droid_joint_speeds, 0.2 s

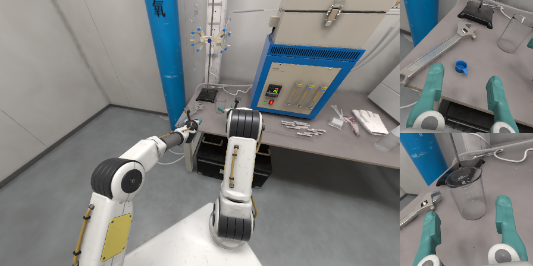R joints 37 33 -10 101 -44 -44 -144, 547 -535 88, 94 -29 -17, -29 -96 0, 72. L joints -33 48 25 73 -125 21 -66, 545 -310 79, 75 -57 -34, -61 -79 0, 56. Torso joints 261. Camera 13 -43 557, 62 -35 -70, -50 -87 0

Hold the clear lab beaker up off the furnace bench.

[-0.06, 0.32, 0.03, -0.41, 0.07, 0.12, 0.03, 0.00, 0.00, 0.00, 0.00, 0.00, 0.00, 0.00, 0.00, 0.22, 0.000]
